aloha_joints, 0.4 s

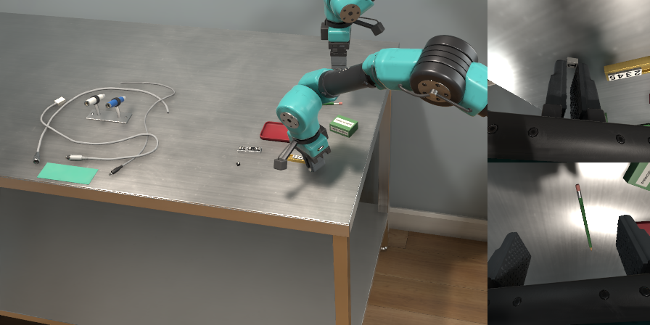R joints -5 34 93 -24 57 19, 657 -290 998, 0 0 -100, 0 100 0, 94. L joints -20 59 73 -9 60 -109, 701 2 878, -15 -14 -98, 70 -72 0, 9. Camera 504 1514 2192, 18 -74 -65, -98 -16 -10
[-0.354, 1.038, 1.280, -0.157, 1.044, -1.894, 0.10, -0.079, 0.598, 1.625, -0.421, 0.990, 0.325, 1.00]

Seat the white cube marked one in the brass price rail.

[-0.372, 1.033, 1.242, -0.184, 1.023, -1.372, 0.07, -0.079, 0.598, 1.625, -0.421, 0.990, 0.325, 1.00]
